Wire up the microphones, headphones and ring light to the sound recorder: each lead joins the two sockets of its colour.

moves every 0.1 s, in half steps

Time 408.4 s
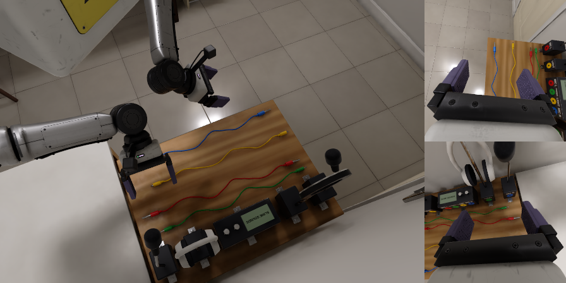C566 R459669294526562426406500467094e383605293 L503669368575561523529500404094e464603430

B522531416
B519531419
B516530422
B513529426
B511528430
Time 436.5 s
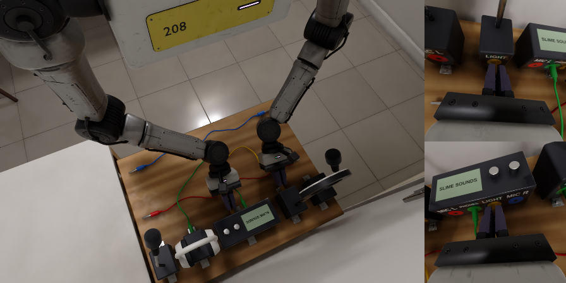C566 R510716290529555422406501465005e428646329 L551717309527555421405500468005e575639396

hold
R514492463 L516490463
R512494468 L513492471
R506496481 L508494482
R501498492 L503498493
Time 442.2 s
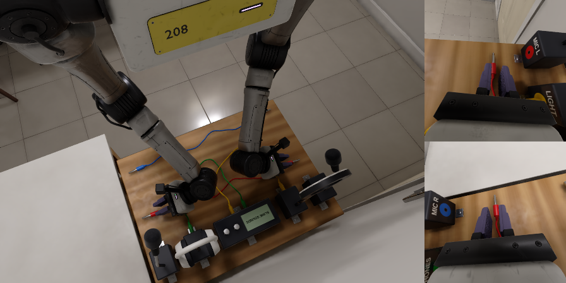C566 R453718289421553470464500593017e438645344 L558718329582553522526500403017e532645384

R496522498 L505522502
R498522499 L504522502
R498520499 L504520502501500498500e509502484
R498514499 L502514501
R498510499 L502510501
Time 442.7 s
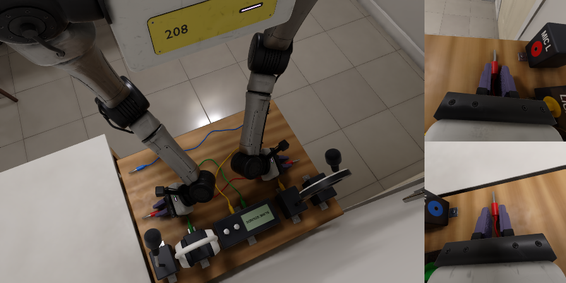C566 R452723288421553470464500593017e440645341 L559723329582552522526500403017e533646380

hold
hold
R498504499500500500483 L500502500499500502483
hold
hold
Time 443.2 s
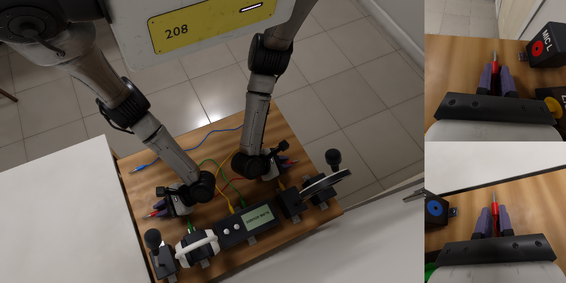C566 R452724288421553470464500593017e440645341 L559724329582553522526500403013e533646380

hold
hold
R498504499
hold
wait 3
R500496500501498498500e489500500 L501496498500504500500
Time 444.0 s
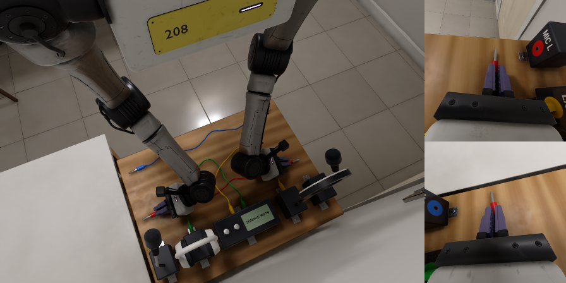C566 R452724288421553470464500593005e440645341 L559724329582553522526500403005e533646380

R502488501501494498500 L503486499500506500500
R509470500501488498500 L505470504499512502500
R521456503501482498500 L508458508500518504500
R534444506502474496500 L511446514499524506500
R544440509504468495500e464490532 L514438513499530506500e540482583
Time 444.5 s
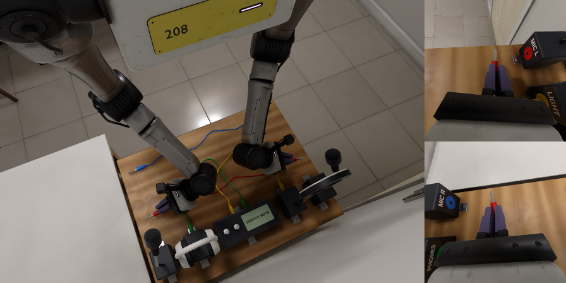C566 R455717289425555462455500589005e435644347 L560717330583555513516500401005e536644392

R552442510505464493500e465490524 L514440513499534506500e550478581
R558450512505462493500e471492520 L515450511499536506500e554476572
R561462516505462493500e480494515 L516462509501536507500
R563476521504462495500e485496509 L516474507501538507500
R563486521503460497500 L516486503500538504500
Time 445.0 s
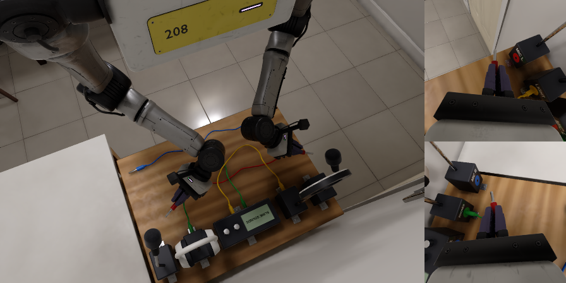C566 R471703293446561442426500568005e428642351 L564703333578561485481501402005e550638410

R565494522502460496500 L513494501500538504500
R567498523501462498500 L513498501501536503500
R568500523501462498500 L512500503500536500500
R570500524500460500500e507504488 L513500501498538499500
R569502526497460501500e507506484 L511502500498538499500
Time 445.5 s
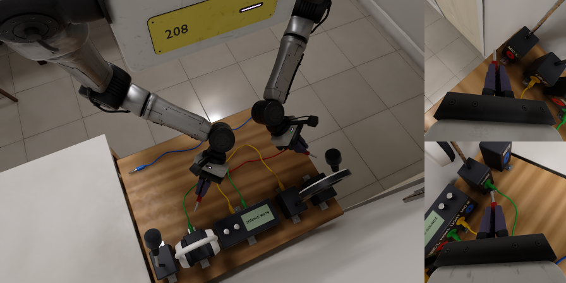C566 R488702299471562427407500538005e429642351 L568702333568562460450500414005e564633417

R571506527496462500500 L511506500499536497500
R573512528496462500500 L509512500497536497500
R575520528496462500500 L506520501495536496500e549484498
R574530530494462499500 L504528500493536495500
R574538530491462500500 L503538499493536495500
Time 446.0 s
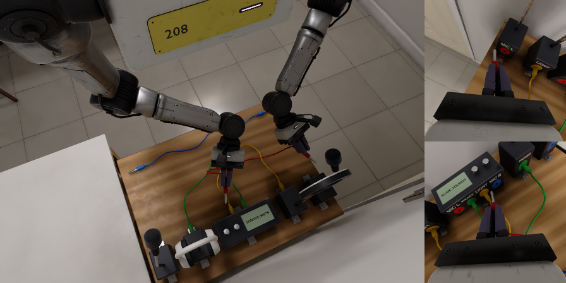C566 R507707306497558419400500504005e435644348 L569706333553558438424500434005e576628417

R571544533491462500500e547506473 L502544501493536495500
R563542525494464499500 L501544498495534496500
R553536513496468498500 L503536493495532498500
R540526502498474499500 L502524486496526498500
R528516495498478499500 L505514485498520499500
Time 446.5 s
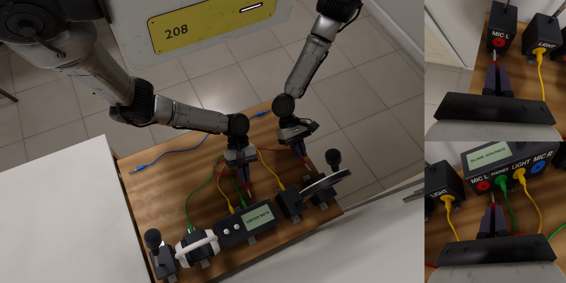C566 R523716311522553418403500474005e446645341 L570716332535553423409500459005e582629412

R516506489498486499500 L505506485500514500500
R507502490500492500500 L505502489500508500500
R504500495
R501500498500498500500
hold
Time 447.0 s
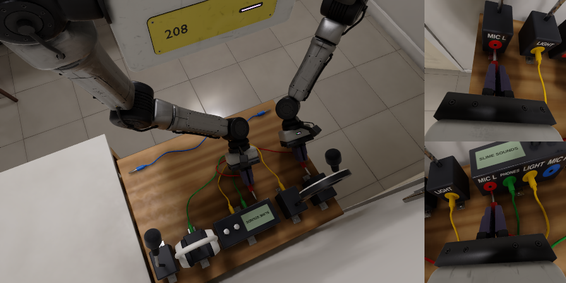C566 R525717310528553420406500467005e446645339 L571717330530553420406500465005e584629410

hold
hold
R503498497 L503500497500502500500
R505498493 L503500493500504500500
R507498490500498500500 L507500488500506500500
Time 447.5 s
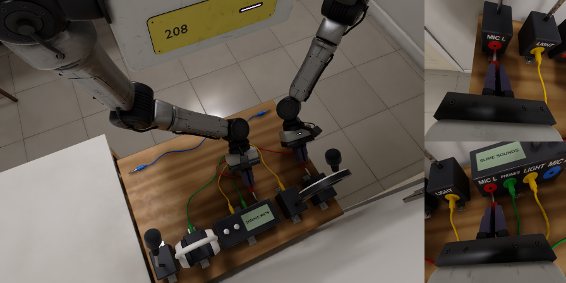C566 R526717309528553420406500467005e446645339 L571717329528553420406500467005e584629410

R507498488 L508500486
R506500485500498500500 L508498486
R506500485 L506498485
R506500485 L507498484
R508498486 L506500485500502500500
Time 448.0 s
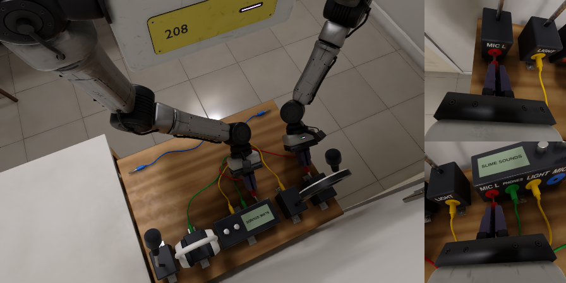C566 R527717305529553420406500465005e447646337 L573717325527553420405500468005e586629408

R508498486 L506500487
R505500489 L504500491
hold
L502498490
L502498490498500499500
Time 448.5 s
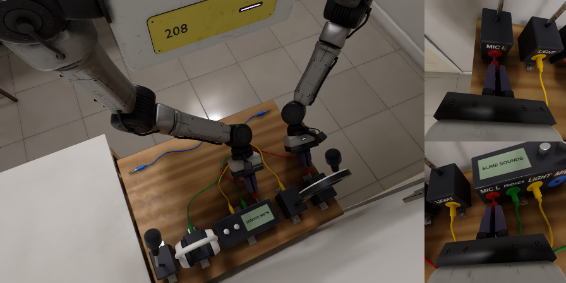C566 R528717304529553420406500465005e447646336 L573717324526553420405500469005e586629407

hold
hold
R506498487 L506498487
R508498482 L508496482
R511496474e505502483 L512496473
R513496471e507502479 L513496466
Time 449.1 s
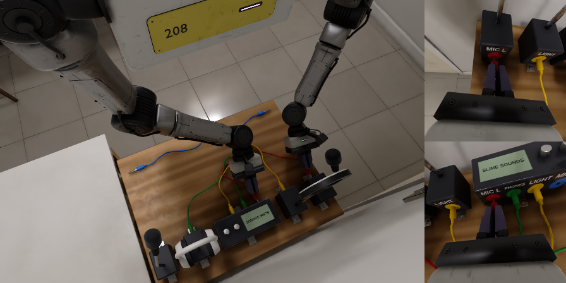C566 R528717303529553421406500465005e448646335 L574717323526553420405500469005e586630406

R514494467 L513496466
R518494460 L516492459
R520492454 L521490452
R522492451 L523490449e508506477
R520492454 L520492454e507504479
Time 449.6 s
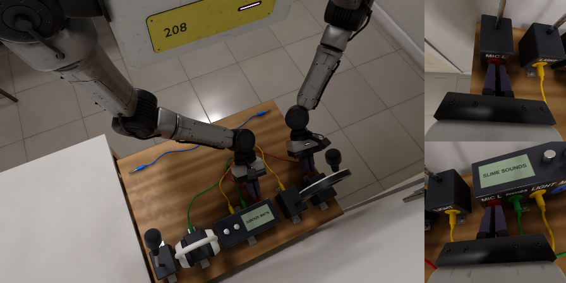C566 R530717300529555422406499465005e449646332 L575717320526555421405500469005e587630404

R519490456495500496500 L519490456e504504482
Le502506486
hold
hold
hold
R517492462 L517492462
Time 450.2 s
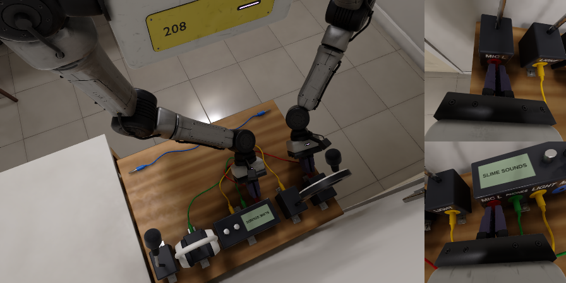C566 R530717300529556422406500465005e449646332 L575717320526556421405500469005e588630404

R514494469 L514492469
R508496482 L509496480
R503498493 L503498493
R500500500 L500500500
R498502505 L498500505
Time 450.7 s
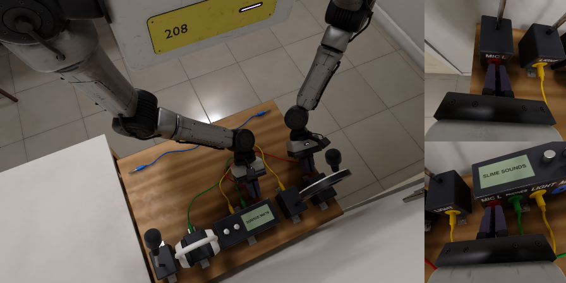C566 R530717300530553421406500465005e448646333 L575717320526553420405500469005e587630405

R497502507
hold
hold
R497502507502500501514 L498502505500500500513
hold
hold
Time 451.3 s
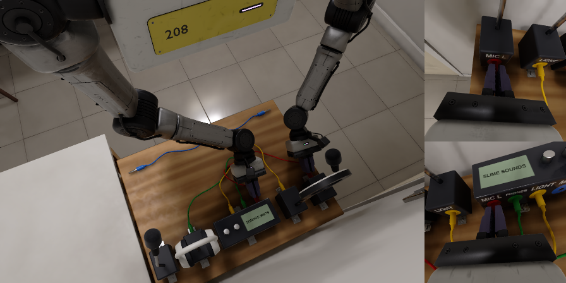C566 R529717300530553420406501465008e448646334 L575717320527552419405500468010e586630405

hold
hold
hold
R499496502500502500500 L499496502500498500500
R498492505500504500500 L499490508500494500500
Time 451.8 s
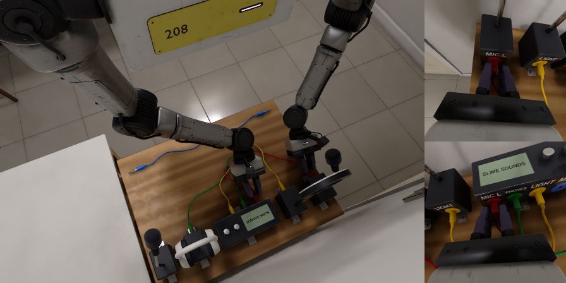C566 R529717301529553420406500466019e448646334 L575717321527552419405500468018e586630405

R491484511500510500500 L495484515502490501500
R479476517502516501500 L493478525502484501500
R464472523504522502500 L490472533502476501500
R448472525504528502500e468496534 L485470539504470502500
R434476521504532500500e461494533 L482474540505466502500
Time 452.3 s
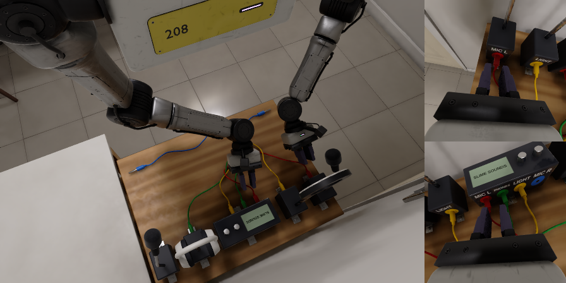C566 R524711305518555418402500478019e443645341 L573711327538554425411500455018e582628413

R426480515506532501500e457492534 L485482539507464505500
R421488511508532501500e457492534 L486488537507462505500
R422492507508532501500e460492531 L485492535507462505500
R422496507506532501503e464490528 L481496533505462504503
R423498510504532500500e466488527 L478498534503462503500
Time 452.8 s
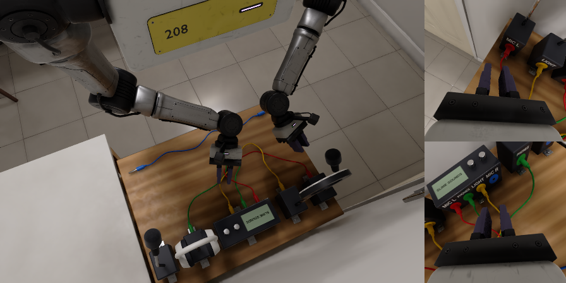C566 R504707308495560420400500507019e433643349 L569708337557560444430500429018e571629419

R423500512504532500512e468488528 L477500538503460503513e448510510
R423500516504532500500e468488528 L473500541503460503500
R424500519503532499520 L472500544502462501515
R423500521500534500500 L468500547500462500500
R420500522499534502505 L466500548500462500500
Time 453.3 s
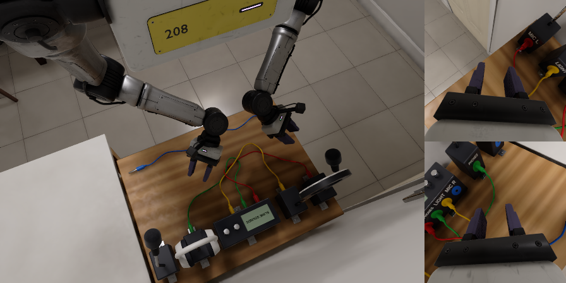C566 R484707312473563427406500535039e424640357 L562707347571562468459500409040e556631422

R423500521499532502500 L465500546501462498500
R424500524497532501500e475486522 L462500547499462497500e440502502
R423500525497532503500 L461502549500462496500
R426502524496532505500 L460502550501462494500
R427504527496532505500 L457504549501462494500
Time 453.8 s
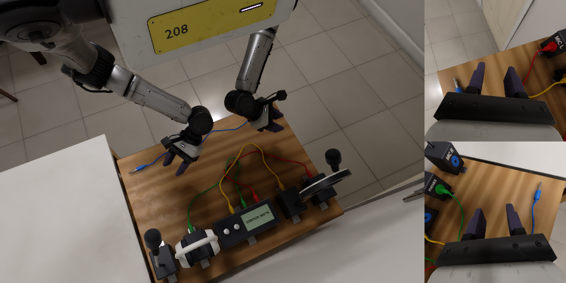C566 R464707318452561437421500561041e418635363 L553708360579561494492500400040e540631423

R426504529496532505500 L454506550501462494500
R427506531495532507500e487488519 L452506551501462492500e442498488
R432510531495532507500e494490513 L452508549501464492500
R442514527495530507500e501494512 L457514542501464492500
R455516524496528505500e509498510 L465516535501468494500
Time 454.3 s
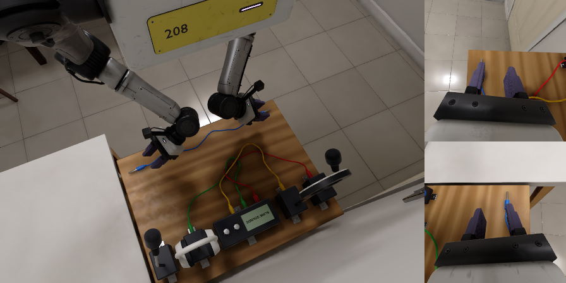C566 R444710327431555453444500583041e416632368 L540710374580554524529500404040e524630419

R469516517498524504500e514502504 L474518524502474496500
R483516510499518502500 L485516515501482498500
R494514504499512502500 L495514507500488500500
R499510502500506500500 L499508502500492500500
hold
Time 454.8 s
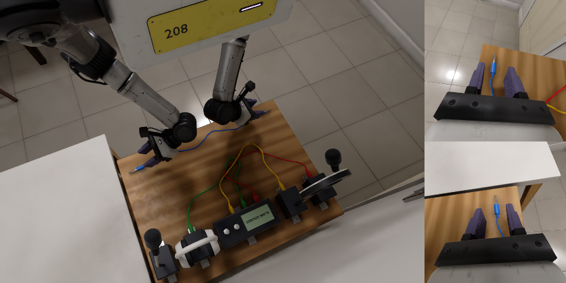C566 R439714329424553463456500590041e419633368 L536714377577553537543500410040e519631415

hold
hold
hold
hold
R498502499500500500476 L502504501500500500477
R495506496 L504508502
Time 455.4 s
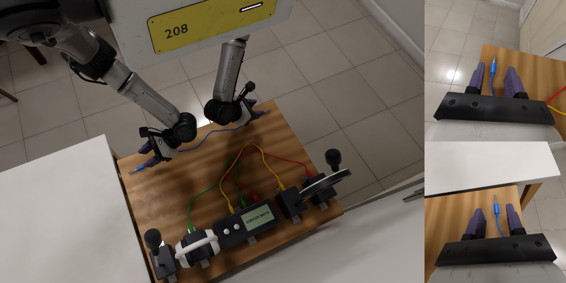C566 R439714329424553463456500590041e419633369 L536714377576553537544500410040e519631415

R492512494 L507514503
R490516493500498500500 L507518503
R490520493 L509520504499500502500
R490522493 L509520504
R492522494 L507522503
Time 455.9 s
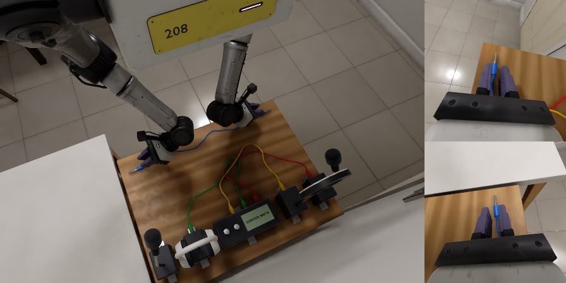C566 R437717328424553462455500590017e420634366 L538718378576553537544500410017e520633413

R495522498 L505522502
R496520498 L502522501
R498520499 L502520501
R499516497 L502516501
R498510499 L502510501
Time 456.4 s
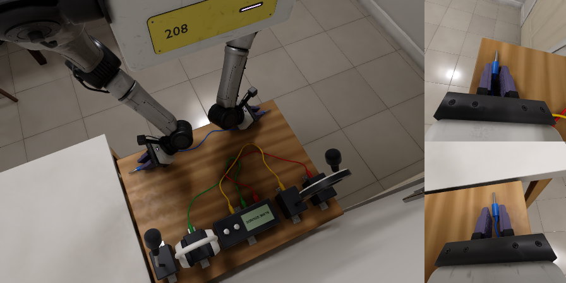C566 R436723327424553462455500589017e422636364 L539724379576553537544500410017e521635409

hold
hold
R499502502500498500483 L499504502500500500483
hold
R499502502500500500500
hold
